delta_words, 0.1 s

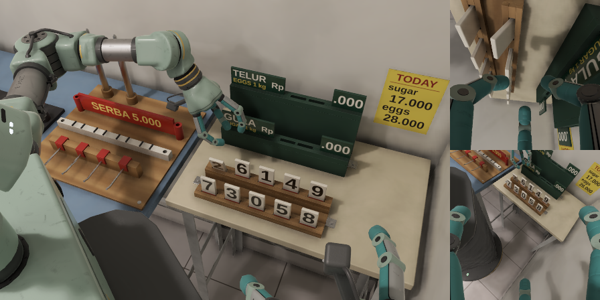R 86 422 176, -9 66 74, 97 21 -7, 142, tips 0 -82 147, 71 41 147, -71 41 147. L -25 693 695, 50 84 -20, -18 32 93, 48, tips 0 32 147, 27 -16 147, -27 -16 147. Base. Camera 836, -4 74 67, 100 5 0

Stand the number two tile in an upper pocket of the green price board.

R right 0 L left 3 up 3 near 3 tipnear 6 ccw 10 tipright 3 open 1t500501500i500500500m500500500 B500500500
